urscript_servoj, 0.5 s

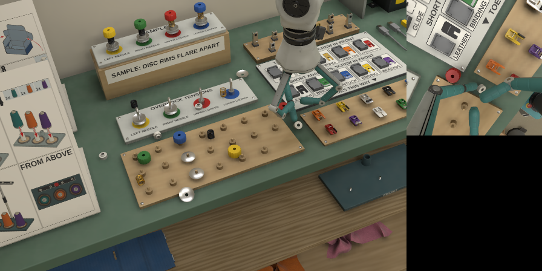R joints 45 136 -100 113 -68 39 45, 66 -611 11, 0 0 -100, -14 99 0, 8, tips 0 0 200, 14 8 146, -14 8 146. Torso joints 349. Base. Camera 368 112 732, -10 -71 -70, -97 22 -9
servoj([0.7926, 2.3689, -1.7376, 1.9678, -1.1847, 0.6892, 0.7900])
rq_move(243)
set_thumb([0.000, 0.000, 0.200])
set_index([0.014, 0.008, 0.146])
set_middle([-0.014, 0.008, 0.146])
set_torso([0.349])
set_base([0.000, 0.000, 0.0000])

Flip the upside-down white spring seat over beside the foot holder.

servoj([0.8025, 2.3609, -1.7521, 1.9765, -1.2145, 0.6770, 0.8160])
rq_move(242)
set_base([0.000, 0.000, 0.0002])
